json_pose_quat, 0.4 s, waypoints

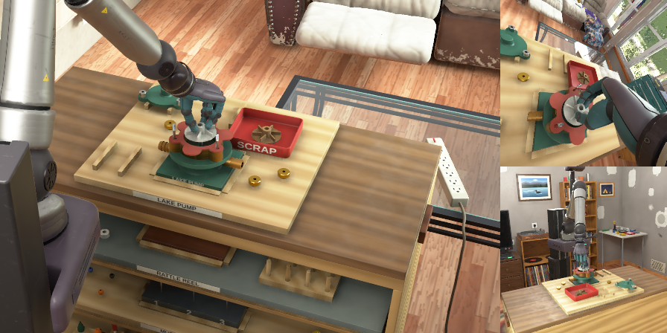R 510 -232 128, 3 -2 -100, 73 -68 3, 14, tips 15 31 124, 24 60 125, 6 60 125, -10 43 56, -22 42 50. Camera -941 -430 1107, 80 5 -60, 9 -100 3
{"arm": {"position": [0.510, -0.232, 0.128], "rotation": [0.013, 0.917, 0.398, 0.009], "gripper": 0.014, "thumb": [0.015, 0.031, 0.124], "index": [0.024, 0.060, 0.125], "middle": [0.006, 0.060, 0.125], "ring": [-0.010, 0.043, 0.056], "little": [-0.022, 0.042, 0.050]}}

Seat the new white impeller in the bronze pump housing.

{"arm": {"position": [0.510, -0.232, 0.127], "rotation": [0.013, 0.917, 0.399, 0.009], "gripper": 0.000, "thumb": [0.016, 0.040, 0.122], "index": [0.023, 0.055, 0.123], "middle": [0.006, 0.056, 0.124], "little": [-0.021, 0.042, 0.051]}}
